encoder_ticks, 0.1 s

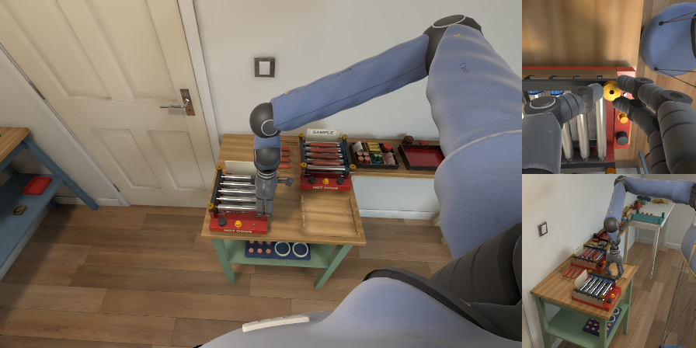R joints 89 43 -114 125 -69 -13 15, 551 -193 126, -3 2 -100, -90 43 4, 13, tips 0 -18 176, 15 18 178, -15 16 177. Torso joints 876. Base. Head -19 51. Camera 128 -32 866, 59 -20 -78, -33 -94 0
3058,2535,750,3466,1264,1901,2218,13,0,-18,176,15,18,178,-15,16,177,876,0,0,2048,1831,2626

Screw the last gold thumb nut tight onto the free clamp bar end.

3044,2545,760,3471,1265,1881,2491,1,0,-7,172,15,6,173,-15,9,175,877,0,0,2048,1831,2626
